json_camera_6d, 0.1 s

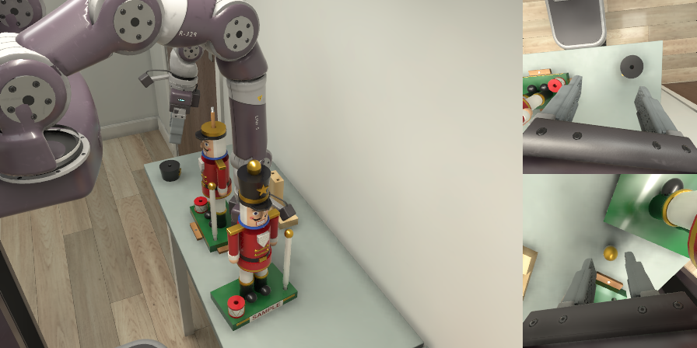R -22 153 1014, -1 81 58, -41 53 -74, 42. L -219 -111 1165, -22 83 52, -15 -55 82, 76. Base. Camera 780, 1 -81 -59
{"right": {"position": [-0.022, 0.153, 1.014], "rotation": [0.912, 0.248, -0.328, -0.411, 0.527, -0.744], "gripper": 0.042}, "left": {"position": [-0.219, -0.111, 1.165], "rotation": [-0.963, -0.102, -0.251, -0.154, -0.554, 0.818], "gripper": 0.076}, "base": [0.000, 0.000, 0.000]}

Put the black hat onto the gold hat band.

{"right": {"position": [-0.022, 0.152, 1.014], "rotation": [0.912, 0.247, -0.328, -0.411, 0.527, -0.744], "gripper": 0.042}, "left": {"position": [-0.242, -0.097, 1.212], "rotation": [-0.915, 0.005, -0.404, -0.340, -0.552, 0.762], "gripper": 0.076}, "base": [0.000, 0.000, 0.000]}
